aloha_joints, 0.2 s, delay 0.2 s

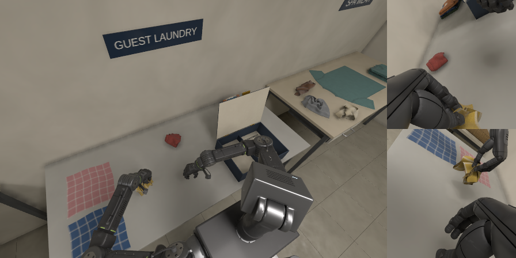R joints 69 38 -88 118 61 -58 19, 414 -20 162, -5 -10 -99, 43 90 -11, 24, tips 13 21 105, 17 58 105, 4 57 106, -11 58 102, -23 59 91. L joints 44 58 -54 106 75 -56 -12, 504 205 164, 0 0 -100, -63 78 0, 0, tips 13 -30 105, 18 -43 106, 3 -42 105, -11 -38 102, -23 -40 92. Torso joints 800. Base. Camera 51 213 1116, 54 -33 -77, -47 -88 5
[0.776, 1.010, -0.935, 1.858, 1.303, -0.971, -0.216, 0.00, 0.013, -0.030, 0.105, 0.018, -0.043, 0.106, 0.003, -0.042, 0.105, -0.011, -0.038, 0.102, -0.023, -0.040, 0.092, 1.210, 0.667, -1.541, 2.065, 1.062, -1.021, 0.327, 0.30, 0.013, 0.021, 0.105, 0.017, 0.058, 0.105, 0.004, 0.057, 0.106, -0.011, 0.058, 0.102, -0.023, 0.059, 0.091, 0.800, 0.000, 0.000, 0.000]

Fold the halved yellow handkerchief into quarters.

[0.704, 0.994, -0.965, 1.871, 1.220, -0.901, -0.185, 0.00, 0.014, -0.045, 0.100, 0.017, -0.033, 0.101, 0.003, -0.038, 0.103, -0.011, -0.038, 0.102, -0.023, -0.040, 0.092, 1.210, 0.667, -1.541, 2.065, 1.063, -1.021, 0.327, 0.30, 0.013, 0.020, 0.104, 0.017, 0.058, 0.105, 0.004, 0.057, 0.106, -0.010, 0.058, 0.102, -0.023, 0.059, 0.091, 0.800, 0.000, 0.000, 0.000]
